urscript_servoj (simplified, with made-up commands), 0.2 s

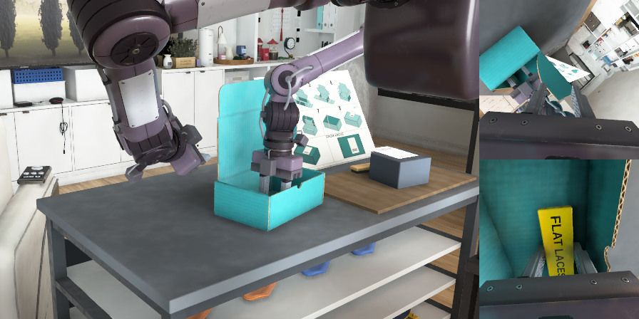R joints 72 15 -107 76 -61 -9 48, 459 -28 25, -2 7 -100, -98 -21 0, 44. L joints 48 71 -91 103 7 26 9, 494 160 179, 47 -84 -29, 70 15 70, 40. Torso joints 828. Base. Camera -392 796 462, 74 -62 -27, -64 -77 2
right: servoj([1.2537, 0.2563, -1.8683, 1.3201, -1.0732, -0.1610, 0.8457])
right: rq_move(153)
left: servoj([0.8328, 1.2456, -1.5861, 1.7928, 0.1297, 0.4487, 0.1582])
left: rq_move(162)
set_torso([0.828])
set_base([0.000, 0.000, 0.0000])

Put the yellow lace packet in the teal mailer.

right: servoj([1.2446, 0.2535, -1.8718, 1.3096, -1.0621, -0.1642, 0.8392])
right: rq_move(157)
left: servoj([0.8325, 1.2454, -1.5860, 1.7916, 0.1299, 0.4496, 0.1586])
set_base([0.000, 0.000, -0.0001])
